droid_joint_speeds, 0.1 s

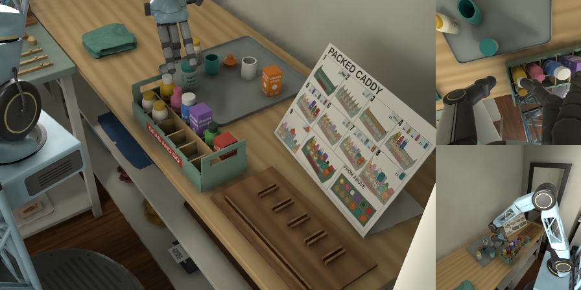R joints -19 18 -13 119 2 45 122, 591 57 983, -1 -5 -100, -45 -89 5, 50, tips 0 -38 175, 30 125 157, 0 35 178, -30 125 157. Torso joints 462. Base. Camera -224 -967 1778, 52 53 -67, 72 -70 0

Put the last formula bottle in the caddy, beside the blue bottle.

[0.00, 0.39, 0.15, -0.63, 0.02, 0.22, -0.30, 0.67, 0.000, 0.000, 0.000, 0.000, 0.000, 0.000, 0.000, 0.000, 0.000, 0.000, 0.000, 0.000, 0.000, 0.000, 0.000, 0.00]
